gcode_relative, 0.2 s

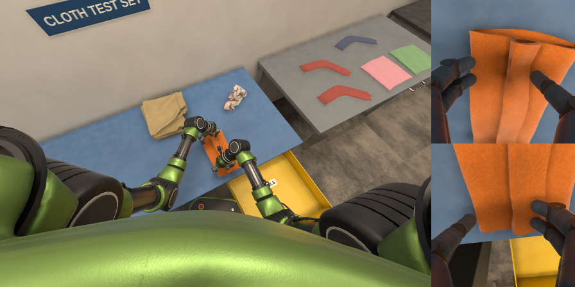R 344 -16 848, 0 -1 -100, 49 -87 1, 65, tips 0 -42 146, 12 40 147, -12 41 147. L 518 80 848, 0 0 -100, 53 -85 0, 65, tips 0 42 146, 12 -41 147, -12 -40 147. Base. Head 5 66. Camera 92 5 1740, 40 4 -91, 9 -100 0

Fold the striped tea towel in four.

T1 G91 G1 X-1.5 Y2.8 Z0.3 A0.0 B0.0 C0.0 S74.7
T1 M100 (thumb) 0.0 -3.3 0.0
T1 M100 (index) 0.0 3.0 0.0
T1 M100 (middle) 0.0 3.0 0.0
T2 G91 G1 X-1.1 Y1.8 Z0.3 A0.0 B0.0 C0.0 S74.3
T2 M100 (thumb) 0.0 2.6 0.0
T2 M100 (index) 0.0 -3.0 0.0
T2 M100 (middle) 0.0 -3.0 0.0
